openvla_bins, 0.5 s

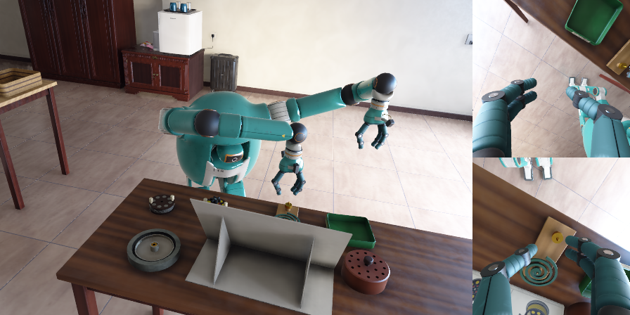R 188 123 1301, -7 88 48, 95 -8 29, 43, tips 0 -31 145, 12 30 147, -12 30 147. L 497 -49 1316, -6 88 48, -96 9 -28, 45, tips 0 32 145, 12 -30 147, -12 -30 147. Base. Camera 1633, 6 -88 -47

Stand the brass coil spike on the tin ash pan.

132 137 135 128 128 128 88 128 128 128 128 128 128 128 128 128 128 128 128 128 128 128 93 128 128 128 128 128 128 128 128 128 128 128 128
